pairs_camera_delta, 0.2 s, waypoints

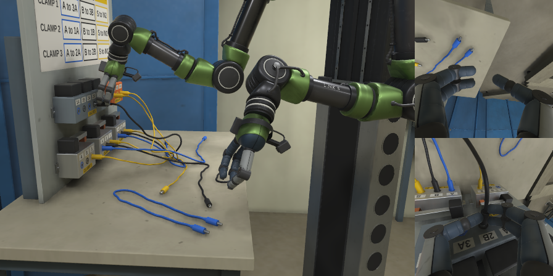R -318 -100 1126, -26 96 -13, 15 -10 -98, 5, tips 0 -10 127, 12 13 132, -12 12 132. L 42 94 739, -40 90 19, 9 25 -97, 26, tips 0 22 129, 12 -21 131, -12 -21 130. Base. Camera 405, 1 -97 -25

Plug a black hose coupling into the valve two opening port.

R: position x=-4 y=+0 z=+0 rotation rx=+0.0 ry=+0.0 rz=+0.1 grip=-5 thumb thumb_x=+0 thumb_y=+9 thumb_z=-5 index index_x=+0 index_y=-11 index_z=-6 middle middle_x=+0 middle_y=-11 middle_z=-6 | L: position x=-1 y=+0 z=+0 rotation rx=+0.0 ry=+0.0 rz=-0.1 thumb thumb_x=+0 thumb_y=+0 thumb_z=+0 index index_x=+0 index_y=+0 index_z=+0 middle middle_x=+0 middle_y=+0 middle_z=+0 | base forward=+0 left=+0 turn_left=+0.0
